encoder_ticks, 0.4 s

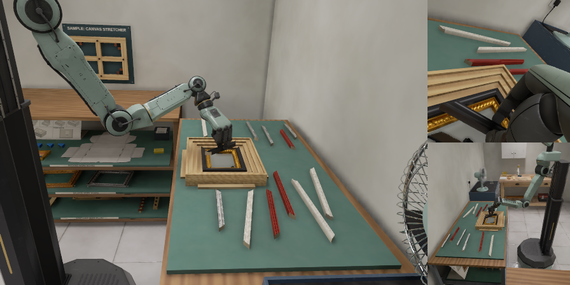R joints -28 22 90 -38 -98 72, 650 159 108, 9 2 -100, 59 -80 4, 3, tips 19 41 148, 22 72 150, 8 54 76, -13 51 67. Torso joints 721. Base. Camera 539 -973 614, 6 91 -40, 100 -5 4
1734,2302,3076,1614,930,2869,3,19,41,148,22,72,150,8,54,76,-13,51,67,721,0,0,2048

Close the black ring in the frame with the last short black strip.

1658,2450,2825,1582,815,3169,0,22,57,143,24,55,144,8,53,76,-13,51,68,721,0,0,2048
